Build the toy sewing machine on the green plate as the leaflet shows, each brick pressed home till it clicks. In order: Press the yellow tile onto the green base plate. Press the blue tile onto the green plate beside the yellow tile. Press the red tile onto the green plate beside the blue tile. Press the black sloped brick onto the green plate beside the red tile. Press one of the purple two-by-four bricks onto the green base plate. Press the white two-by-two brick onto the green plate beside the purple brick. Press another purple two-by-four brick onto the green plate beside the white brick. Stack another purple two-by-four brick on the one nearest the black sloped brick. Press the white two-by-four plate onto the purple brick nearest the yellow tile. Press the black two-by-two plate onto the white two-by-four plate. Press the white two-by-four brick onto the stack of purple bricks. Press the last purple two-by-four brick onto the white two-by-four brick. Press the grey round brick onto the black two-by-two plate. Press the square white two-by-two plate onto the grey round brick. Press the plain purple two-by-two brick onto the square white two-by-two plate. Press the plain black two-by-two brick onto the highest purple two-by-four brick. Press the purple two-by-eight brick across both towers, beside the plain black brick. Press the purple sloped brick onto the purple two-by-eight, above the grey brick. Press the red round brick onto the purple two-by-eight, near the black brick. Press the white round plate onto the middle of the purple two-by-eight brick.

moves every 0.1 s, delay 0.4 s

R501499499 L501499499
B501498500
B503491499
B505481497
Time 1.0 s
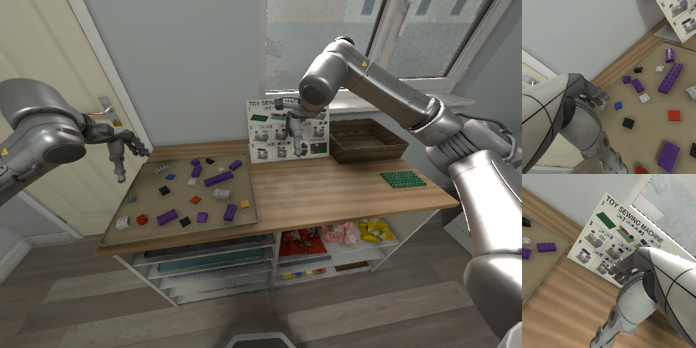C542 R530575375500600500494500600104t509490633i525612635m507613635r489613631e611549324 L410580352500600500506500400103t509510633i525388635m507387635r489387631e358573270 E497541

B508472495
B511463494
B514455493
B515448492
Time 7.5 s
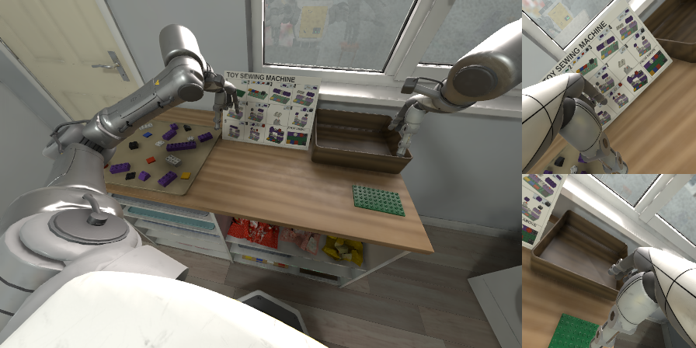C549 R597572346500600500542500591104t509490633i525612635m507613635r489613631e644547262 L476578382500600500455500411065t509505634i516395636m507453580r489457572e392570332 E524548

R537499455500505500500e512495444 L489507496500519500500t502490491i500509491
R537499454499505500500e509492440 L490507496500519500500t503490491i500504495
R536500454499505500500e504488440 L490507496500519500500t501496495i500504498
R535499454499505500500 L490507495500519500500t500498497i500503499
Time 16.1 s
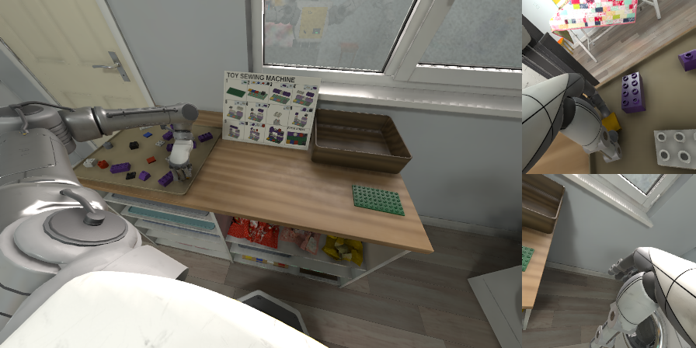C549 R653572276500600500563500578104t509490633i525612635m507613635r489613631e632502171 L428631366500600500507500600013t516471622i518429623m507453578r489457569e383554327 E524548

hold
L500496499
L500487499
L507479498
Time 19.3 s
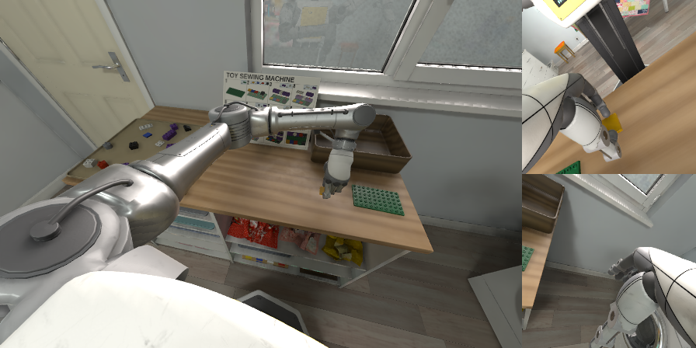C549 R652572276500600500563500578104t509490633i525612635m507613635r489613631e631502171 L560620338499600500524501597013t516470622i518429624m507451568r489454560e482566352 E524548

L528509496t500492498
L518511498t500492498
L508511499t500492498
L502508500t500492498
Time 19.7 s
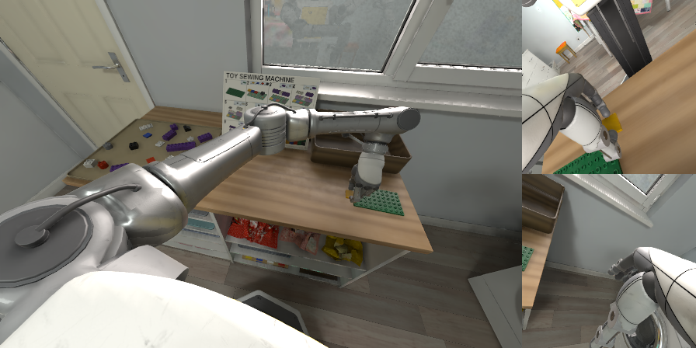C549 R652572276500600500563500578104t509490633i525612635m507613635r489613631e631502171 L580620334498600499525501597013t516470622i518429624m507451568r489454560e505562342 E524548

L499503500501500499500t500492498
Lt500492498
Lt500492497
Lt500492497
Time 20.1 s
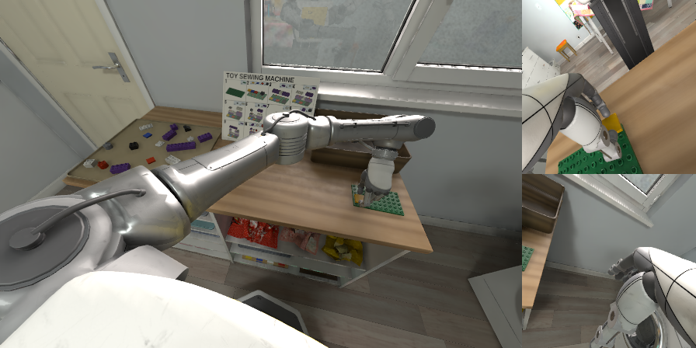C549 R652572276500600500563500578104t509490633i525612635m507613635r489613631e631502171 L588625333499600500525501597013t516470622i518429624m507451568r489454560e516562334 E524548

Lt500492497
Lt499492498
Lt499492498
Lt499492498
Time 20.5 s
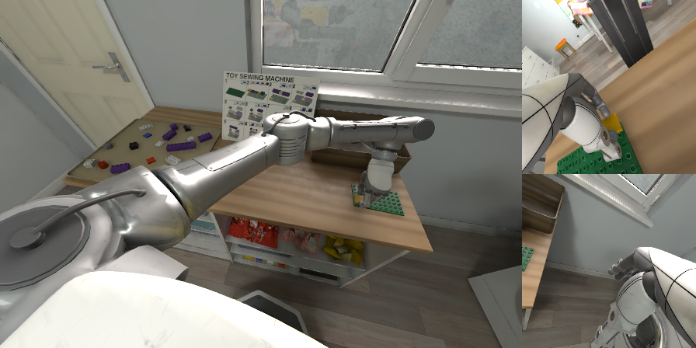C549 R652572276500600500563500578104t509490633i525612635m507613635r489613631e631502171 L588625333499600500525500597013t516470622i518429624m507451568r489454560e516563334 E524548

L497498499t499492498
Lt499492498
L497499500t499492498
Lt499492497
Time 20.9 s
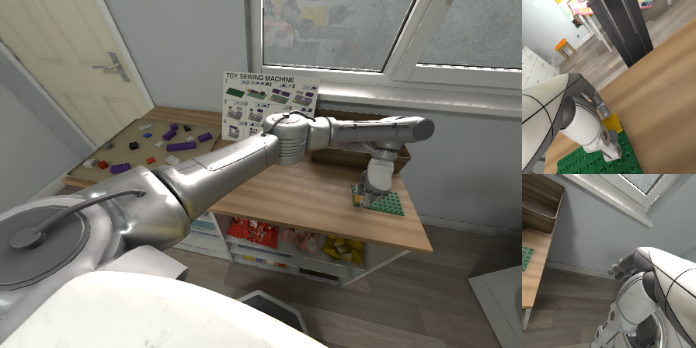C549 R652572276500600500563500578104t509490633i525612635m507613635r489613631e631502171 L588625334500600500525500597013t516470622i518429624m507451568r489454560e516563334 E524548

Lt499492497
Lt499492497
L500501500500499500500t499492498
L502503501t499492498
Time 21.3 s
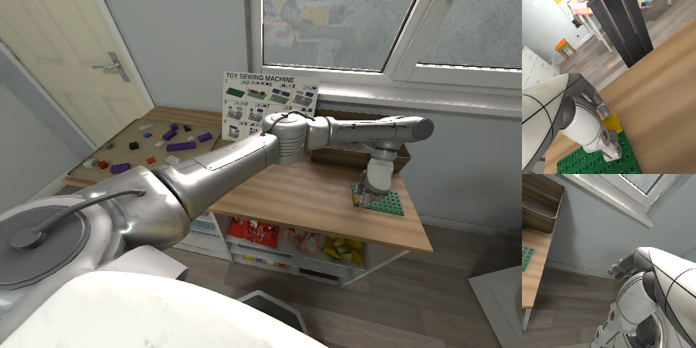C549 R652572276500600500563500578104t509490633i525612635m507613635r489613631e631502171 L588625334500600500525500597013t516470622i518429624m507451568r489454560e516563334 E524548

L503504501501498501500t499492498
L503504501501498501500t499492498
L501503501t499492498
L500503500t499491497
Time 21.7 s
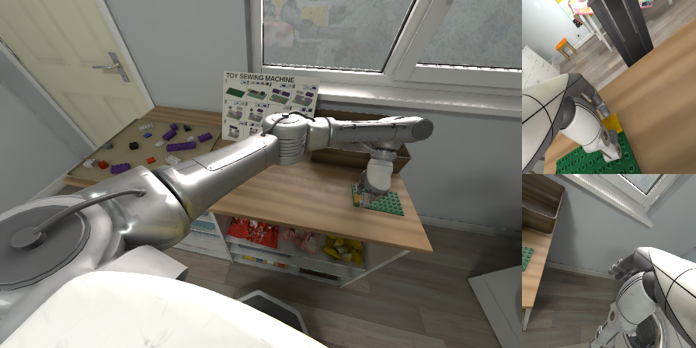C549 R652572276500600500563500578104t509490633i525612635m507613635r489613631e631502171 L588626334499600500524500597013t516470622i518429624m507451568r489454560e516563334 E524548

L498505499t499492497i502508497
L498507499t499493498i501507498
Lt500497499i501503499
Lt500500501i499500500
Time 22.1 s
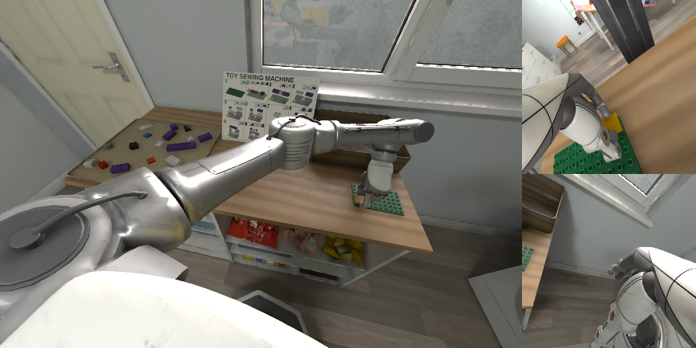C549 R652572276500600500563500578104t509490633i525612635m507613635r489613631e631502171 L589628335498600501523500597013t516470622i518429624m507451568r489454560e519563331 E524548

Lt500501500i500499500
Li500498500
L498501499t500502500i500498501
Lt499503500i499497501
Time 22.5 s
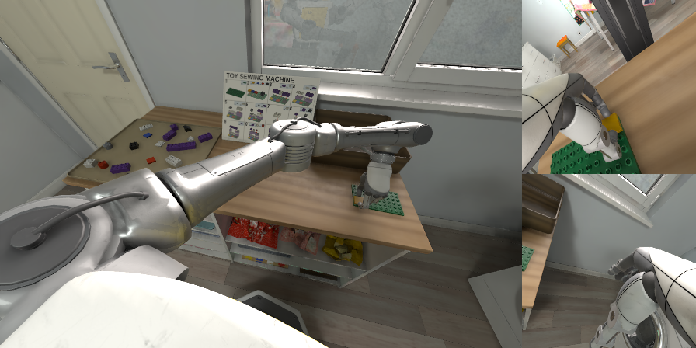C549 R652572276500600500563500578104t509490633i525612635m507613635r489613631e631502171 L590630335498600501523500597014t516470622i518429623m507451568r489454560e520564330 E524548

L498500499t499503500i499497501
hold
L498497499m500500501r500500501
L498495499
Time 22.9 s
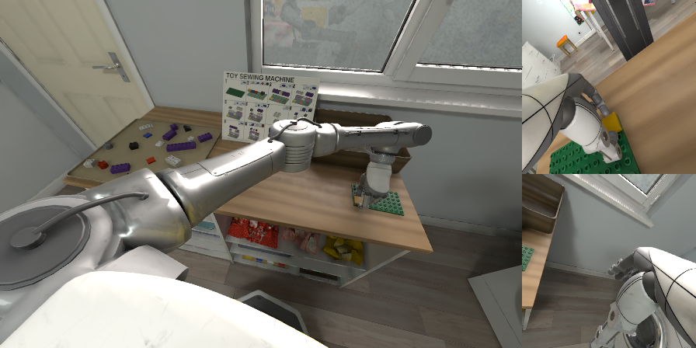C549 R652572276500600500563500578104t509490633i525612635m507613635r489613631e631502171 L590630335498600501523500597016t516472622i518427623m507451568r489454560e520564330 E524548

L498492499i500501500m500501504r500501503
L498491499t500498500i500502500m500502512r500503511
L498493499t501495500i501505500
L498496499500500499500t501492500i501508500r500501507
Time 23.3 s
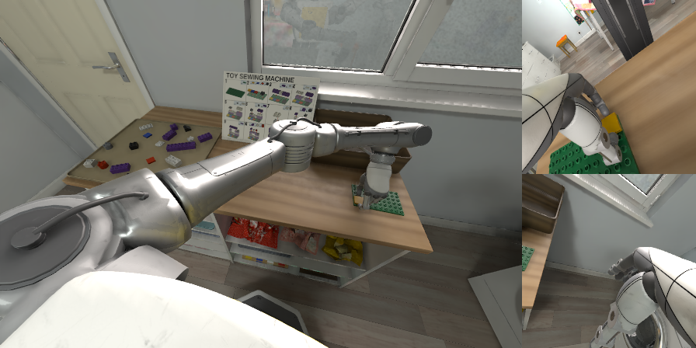C549 R652572276500600500563500578104t509490633i525612635m507613635r489613631e631502171 L590630335498600501523499597020t516474622i517425624m507451568r489454561e520565330 E524548

L498498499499500498500i501505500
Lt501495500i501505500
L498501499t501495500i500504500
L498503499t500497499i500504498m500500499r500500499
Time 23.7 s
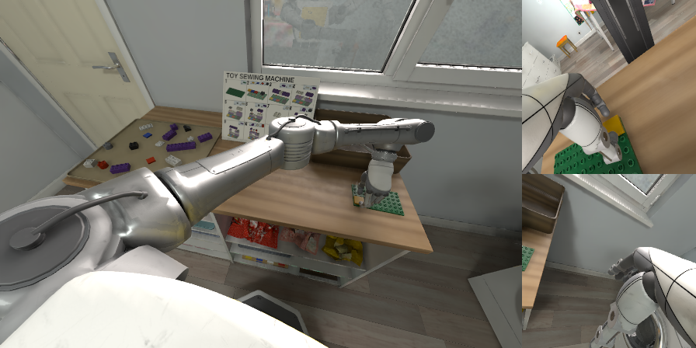C549 R652572276500600500563500578104t509490633i525612635m507613635r489613631e631502171 L590627335498600501523499597014t516471622i518428624m507453579r489457571e519563331 E524548

L498505499t500499500i500501500m500500501r499500500
L498506499t500499500i500501500m500500501r499500500
L498507499t500496499i500504499m500500499r500500499
L498510500t501493498i501506498m500500496r501500497
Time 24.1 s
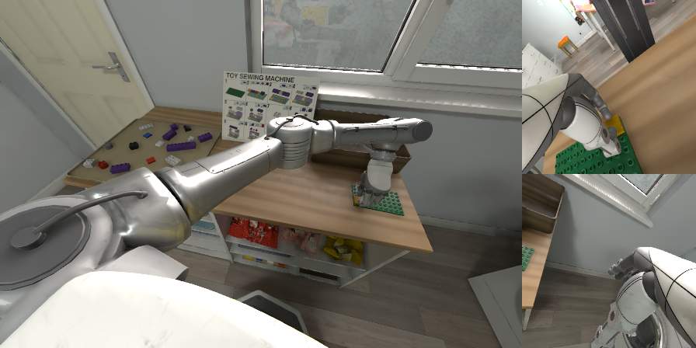C549 R652572276500600500563500578104t509490633i525612635m507613635r489613631e631502171 L590628335500600500523500597004t517464622i519434624m507453580r489457571e518564331 E524548

L498513500t500493498e505503494
L498514500t500496500m500500496r500500497e506502494
L498513500t499499502m500500497r500500497e505503494
Lt499500503m500500497r500500497
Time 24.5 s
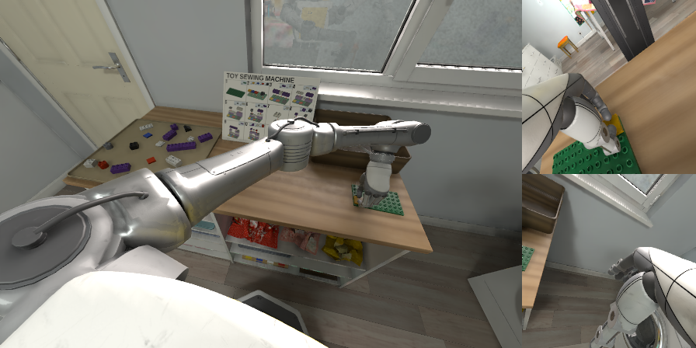C549 R652572276500600500563500578104t509490633i525612635m507613635r489613631e632502172 L590629335500600500523500597000t518461621i519439621m507453579r489457571e519565331 E524548

Lt499500503m500500497r500500497
hold
L498512499t499500503m500500497r500499497
L498506499
